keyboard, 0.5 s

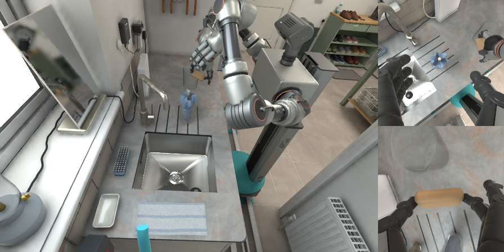R 109 603 1037, -24 91 34, 92 32 -21, 74, tips 0 -49 145, 23 78 145, 0 43 147, -23 78 145. L 93 371 777, -41 85 33, 63 0 78, 103, tips 0 62 145, 23 -59 147, 0 -59 147, -23 -59 147. Base. Camera 780, 5 71 70, 100 -7 0

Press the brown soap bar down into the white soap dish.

R> a16 r39 s7 k12 e16 x15
